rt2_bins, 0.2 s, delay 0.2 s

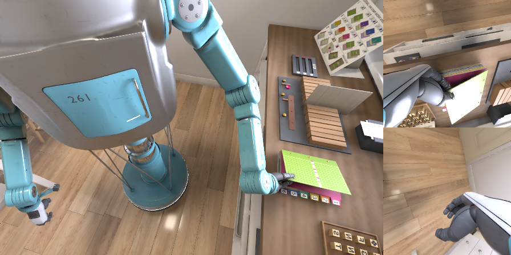R 145 -444 619, -51 -21 -84, 86 -24 -46, 40, tips 15 19 125, 21 74 125, 4 75 126. L 406 511 827, 4 99 -10, -13 10 99, 0, tips 15 -41 124, 21 -52 125, 5 -51 125. Base. Camera 477 107 1464, -52 18 -84, 33 94 0

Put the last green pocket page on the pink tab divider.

0 128 128 128 128 128 128 147 128 128 128 128 128 128 128 128 128 127 128 128 126 124 128 255 128 128 128 128 128 128 128 128 128 128 128 128
